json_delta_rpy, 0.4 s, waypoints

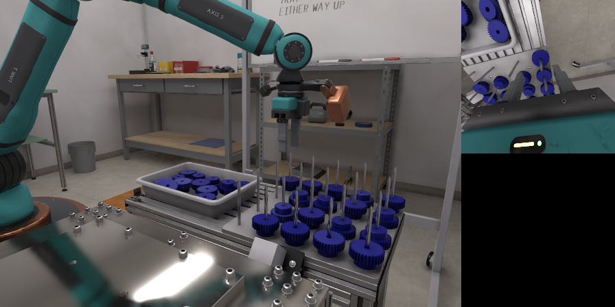R 884 167 122, 0 0 -100, 33 94 0, 58. Camera 960 -615 300, -27 93 -25, 96 28 -1

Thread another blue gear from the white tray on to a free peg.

{"arm": {"position": {"x": -56.1, "y": -28.8, "z": 23.0}, "rotation": {"roll": 5.1, "pitch": -1.7, "yaw": 15.3}}}
